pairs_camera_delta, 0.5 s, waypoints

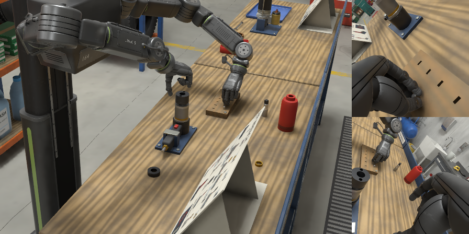R 12 -88 1529, 7 79 60, 83 -38 41, 38, tips 12 5 104, 13 73 106, 6 36 62, -8 34 55, -18 33 50. L 199 -59 1934, -3 87 49, 48 -42 77, 1, tips 13 -30 105, 20 -43 105, 5 -45 105, -8 -34 56, -18 -33 50. Base. Camera 920, 4 -87 -49

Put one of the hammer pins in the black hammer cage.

R: grip=+1 thumb thumb_x=+0 thumb_y=+0 thumb_z=+0 index index_x=+0 index_y=+0 index_z=+0 middle middle_x=+0 middle_y=+0 middle_z=+0 ring ring_x=+0 ring_y=+0 ring_z=+0 little little_x=+0 little_y=+0 little_z=-1 | L: position x=-24 y=-33 z=-48 rotation rx=-0.5 ry=-0.1 rz=+0.0 grip=-1 thumb thumb_x=+0 thumb_y=-6 thumb_z=-2 index index_x=-1 index_y=+3 index_z=-1 middle middle_x=+0 middle_y=+3 middle_z=-2 ring ring_x=+0 ring_y=+0 ring_z=-4 little little_x=+1 little_y=+0 little_z=-3 | base forward=+0 left=+0 turn_left=+0.0
